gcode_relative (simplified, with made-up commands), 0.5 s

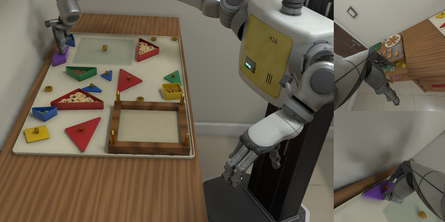R 650 -636 59, 1 -2 -100, 8 -100 2, 17, tips 15 28 134, 16 75 136, 7 47 75, -11 44 70. L 472 422 234, 0 0 -100, -100 0 0, 104, tips 9 10 133, 25 -112 135, 6 -113 135, -11 -113 131. Base. Camera 943 894 810, -39 -72 -57, -90 43 6

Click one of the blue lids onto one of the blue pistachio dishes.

T1 G91 G1 X-18.3 Y26.8 Z32.4 A0.0 B0.0 C-5.6 S11.9
T1 M100 (thumb) 0.5 3.8 -1.0
T1 M100 (index) 0.2 -5.5 -0.9
T1 M100 (middle) -0.6 -0.2 5.2
